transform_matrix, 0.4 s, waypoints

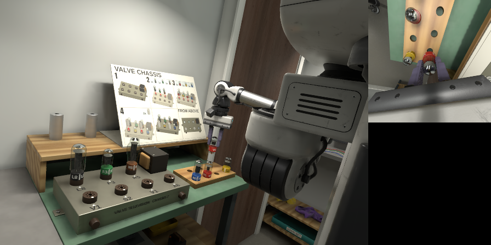R 570 -375 127, 0 -1 -100, 96 27 0, 28. Base. Camera 142 474 385, 56 -80 -20, -79 -59 16
matrix: -0.271 0.962 0.000 0.570 0.962 0.271 -0.006 -0.375 -0.006 -0.002 -1.000 0.127; gripper: 0.028
base: 0.000 0.000 0.000

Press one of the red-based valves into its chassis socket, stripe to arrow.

matrix: 0.013 1.000 0.006 0.562 1.000 -0.013 -0.005 -0.291 -0.005 0.006 -1.000 0.176; gripper: 0.001
